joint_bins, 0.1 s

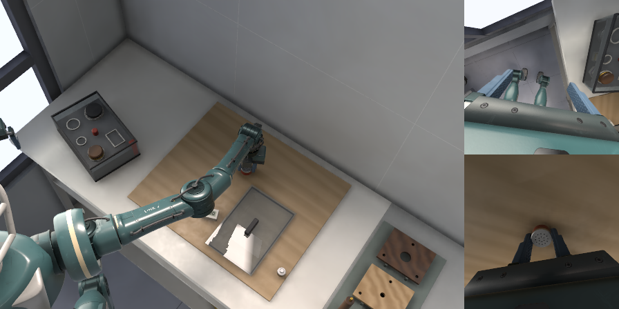R joints 59 90 -79 43 105 -76 -21, 246 -771 830, 0 0 -100, -47 -88 0, 37. L joints 108 5 -91 75 -73 95 -109, 463 -42 1028, 0 0 -100, 0 -100 0, 110. Torso joints 336. Base. Camera -525 -370 2386, 46 -21 -86, -36 -93 3

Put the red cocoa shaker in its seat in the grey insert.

132 132 134 137 120 121 134 78 128 128 128 128 128 128 128 255 128 128 128 128
